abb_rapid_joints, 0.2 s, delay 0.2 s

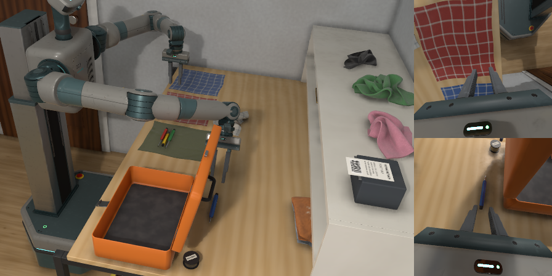R joints 97 17 -115 59 -99 97 -50, 768 -303 68, 0 -57 -82, -100 1 0, 34. L joints 81 71 -72 131 93 -98 -30, 438 364 97, 0 -1 -100, -100 0 0, 36. Torso joints 588. Base. Camera 875 -1472 1068, -11 81 -57, 98 18 6
T_ROB_R: MoveAbsJ [97.3,16.8,-114.7,58.7,-98.6,96.9,-49.6], vmax, fine, tool0;
T_ROB_R: g_MoveTo 33.7;
T_ROB_L: MoveAbsJ [80.6,71.1,-72.3,130.9,93.5,-98.4,-30.4], vmax, fine, tool0;
T_ROB_L: g_MoveTo 35.6;
Set_torso [587.7];
Set_base [0.0,0.0,0.0];

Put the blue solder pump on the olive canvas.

T_ROB_R: MoveAbsJ [95.2,18.5,-115.7,57.7,-100.5,94.2,-50.6], vmax, fine, tool0;
Set_base [-0.1,-0.2,0.0];
